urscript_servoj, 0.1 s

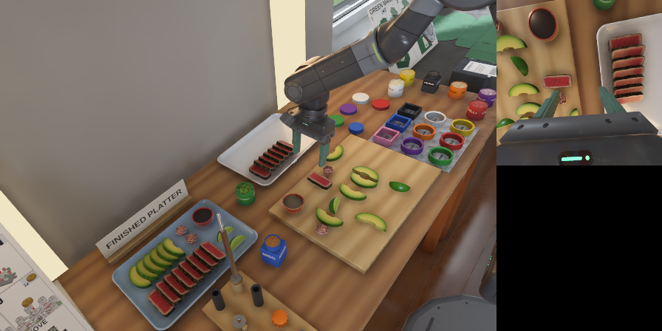R joints -7 49 75 8 55 -80, 626 32 69, 1 12 -99, 99 -13 -1, 77. Torso joints 465. Base. Camera 246 641 693, 53 -52 -67, -77 -63 -12
servoj([-0.1245, 0.8635, 1.3020, 0.1422, 0.9595, -1.3985])
rq_move(77)
set_torso([0.465])
set_base([0.000, 0.000, 0.0000])

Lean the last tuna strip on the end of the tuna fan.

servoj([-0.2154, 0.8242, 1.4323, 0.0170, 0.8799, -1.2152])
set_base([0.000, 0.000, -0.0002])
